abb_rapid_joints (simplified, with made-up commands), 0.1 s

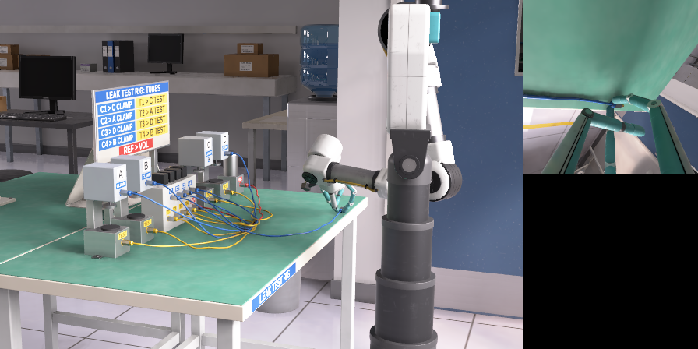R joints -18 -12 20 115 -45 -82 76, 211 -514 7, -9 -67 -74, -10 -73 67, 37, tips 0 53 154, 10 4 198, -10 4 198. Torso joints 467. Base. Camera -22 1854 562, 20 -96 -18, -98 -20 0
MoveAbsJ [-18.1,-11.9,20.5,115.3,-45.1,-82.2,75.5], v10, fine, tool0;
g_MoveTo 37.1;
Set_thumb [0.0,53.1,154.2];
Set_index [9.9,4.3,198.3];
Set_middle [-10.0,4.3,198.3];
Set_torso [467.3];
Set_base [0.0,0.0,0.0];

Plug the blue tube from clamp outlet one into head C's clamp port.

MoveAbsJ [-18.0,-11.9,20.5,115.8,-45.0,-82.6,75.1], v20, fine, tool0;
g_MoveTo 21.8;
Set_thumb [0.0,53.1,154.1];
Set_index [0.0,0.8,195.0];
Set_middle [-0.4,1.7,194.9];
